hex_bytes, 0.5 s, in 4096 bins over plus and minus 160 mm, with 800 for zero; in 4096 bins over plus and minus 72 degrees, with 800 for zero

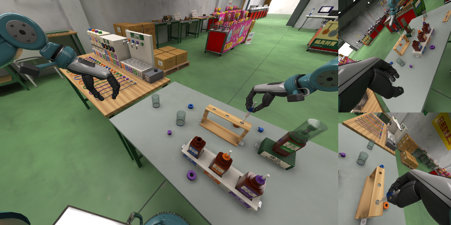R 347 315 347, 0 100 0, -31 0 95, 5, tips 15 37 124, 24 57 125, 6 57 125. L -227 248 338, 0 100 -1, -92 0 -39, 26, tips 15 -26 125, 23 -67 125, 6 -67 125. Base. Head 12 45. Camera 1341, 0 70 71, 100 0 0

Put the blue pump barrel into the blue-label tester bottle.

8017F755B800800800FFF800800800800800800800800800800800800800800800BBA800800800800800800800800800800800800800800
